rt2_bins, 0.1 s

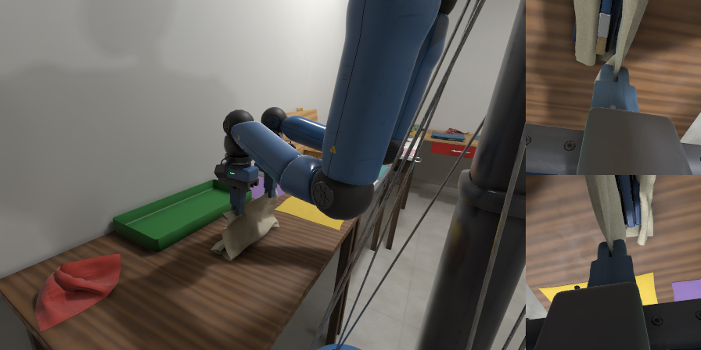R 399 -62 131, 0 0 -100, 100 0 0, 3. L 404 95 132, 0 0 -100, -100 0 0, 3. Base. Camera -2 626 456, 50 -80 -32, -84 -54 4

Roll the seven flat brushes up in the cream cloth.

0 122 128 128 128 128 128 254 122 128 128 128 128 128 253 128 128 128
